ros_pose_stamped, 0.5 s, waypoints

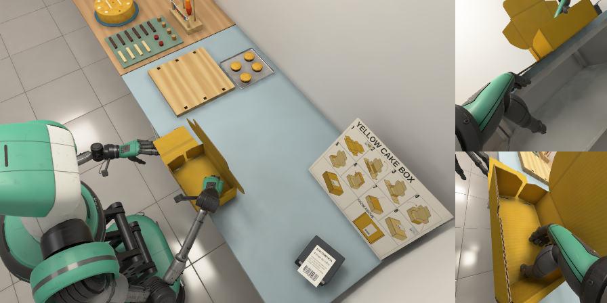R 483 -33 777, 1 0 -100, 53 85 1, 58, tips 15 11 124, 21 84 125, 4 84 125, -13 86 122, -27 84 111. L 342 273 698, 63 -23 -74, -70 25 -67, 96, tips 15 12 123, 21 -104 125, 4 -106 126, -13 -107 122, -28 -102 104. Base. Camera 330 -482 1965, 22 43 -88, 88 -47 -1
right_pose: {position: {x: 0.4833, y: -0.0333, z: 0.7769}, orientation: {x: 0.273, y: 0.962, z: 0.003, w: 0.004}}
right_gripper: {position: 0.0583}
right_thumb: {thumb_x: 0.0146, thumb_y: 0.0107, thumb_z: 0.1237}
right_index: {index_x: 0.0209, index_y: 0.0839, index_z: 0.1253}
right_middle: {middle_x: 0.0039, middle_y: 0.0842, middle_z: 0.1249}
right_ring: {ring_x: -0.0127, ring_y: 0.0856, ring_z: 0.1216}
right_little: {little_x: -0.0268, little_y: 0.0844, little_z: 0.1105}
left_pose: {position: {x: 0.3424, y: 0.2732, z: 0.6978}, orientation: {x: -0.535, y: 0.765, z: -0.295, w: 0.203}}
left_gripper: {position: 0.0960}
left_thumb: {thumb_x: 0.0147, thumb_y: 0.0121, thumb_z: 0.1226}
left_index: {index_x: 0.0212, index_y: -0.1041, index_z: 0.1248}
left_middle: {middle_x: 0.0039, middle_y: -0.1060, middle_z: 0.1256}
left_ring: {ring_x: -0.0129, ring_y: -0.1066, ring_z: 0.1219}
left_little: {little_x: -0.0277, little_y: -0.1015, little_z: 0.1038}
base: {forward: 0.0000, left: 0.0000, turn_left: 0.000}

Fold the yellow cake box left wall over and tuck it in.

right_pose: {position: {x: 0.4816, y: -0.0351, z: 0.7638}, orientation: {x: 0.272, y: 0.962, z: -0.003, w: 0.000}}
right_gripper: {position: 0.0604}
right_thumb: {thumb_x: 0.0146, thumb_y: 0.0098, thumb_z: 0.1249}
right_index: {index_x: 0.0209, index_y: 0.0846, index_z: 0.1256}
right_middle: {middle_x: 0.0037, middle_y: 0.0847, middle_z: 0.1252}
right_little: {little_x: -0.0276, little_y: 0.0883, little_z: 0.1085}
left_pose: {position: {x: 0.3525, y: 0.2781, z: 0.7658}, orientation: {x: -0.434, y: 0.834, z: -0.303, w: 0.155}}
left_thumb: {thumb_x: 0.0147, thumb_y: 0.0120, thumb_z: 0.1235}
left_index: {index_x: 0.0213, index_y: -0.1062, index_z: 0.1245}
left_middle: {middle_x: 0.0038, middle_y: -0.1059, middle_z: 0.1254}
left_ring: {ring_x: -0.0128, ring_y: -0.1068, ring_z: 0.1218}
left_little: {little_x: -0.0285, little_y: -0.1046, little_z: 0.1018}
base: {forward: 0.0000, left: -0.0001, turn_left: 0.000}
